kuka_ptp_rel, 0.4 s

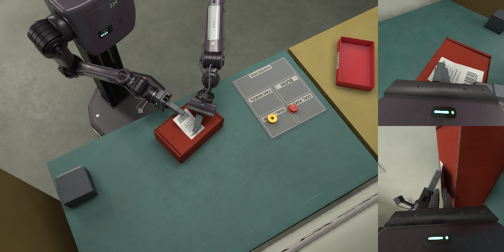R joints -18 -5 -30 116 16 -18 -104, 526 -5 888, 96 24 -17, -17 0 -98, 9. L joints 94 33 -118 87 -10 12 -94, 616 -13 880, 33 -74 -59, -91 -41 0, 0. Torso joints 661. Base. Camera 989 -393 2078, -31 28 -91, 70 71 -2

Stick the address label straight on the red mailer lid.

R: PTP_REL {A1 -5.15, A2 3.10, A3 -1.37, A4 5.76, A5 0.65, A6 0.14, A7 -1.00}
R: GRIP(9.3)
L: PTP_REL {A1 0.48, A2 0.30, A3 0.14, A4 0.58, A5 -0.37, A6 -0.09, A7 0.20}
L: GRIP(0.2)
